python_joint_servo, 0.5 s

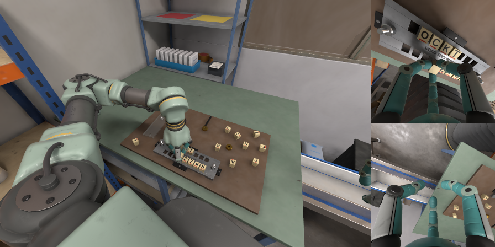R joints 107 43 -96 106 -114 113 112, 474 -213 1083, 0 0 -100, -5 100 0, 38, tips 0 -27 147, 23 14 147, -23 14 147. L joints 80 67 -83 137 -129 107 17, 340 280 960, 1 -5 -100, 94 -33 3, 18, tips 0 17 146, 10 -6 146, -19 -12 147. Torso joints 398. Base. Head 38 43. Camera 91 52 1437, 57 45 -69, 62 -79 0
right.servo_j([1.868, 0.758, -1.669, 1.853, -1.985, 1.970, 1.961])
right.gripper.move(0.038)
right.move_thumb(0.000, -0.027, 0.147)
right.move_index(0.023, 0.014, 0.147)
right.move_middle(-0.023, 0.014, 0.147)
left.servo_j([1.391, 1.169, -1.453, 2.394, -2.246, 1.865, 0.289])
left.gripper.move(0.018)
left.move_thumb(0.000, 0.017, 0.146)
left.move_index(0.010, -0.006, 0.146)
left.move_middle(-0.019, -0.012, 0.147)
torso.move(0.398)
base.move(0.000, 0.000, 0.000)
head.move(0.665, 0.753)

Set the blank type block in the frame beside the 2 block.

left.servo_j([1.374, 1.167, -1.460, 2.389, -2.260, 1.850, 0.294])
left.gripper.move(0.003)
left.move_thumb(0.000, 0.014, 0.145)
left.move_index(0.007, -0.004, 0.144)
left.move_middle(-0.014, -0.008, 0.145)
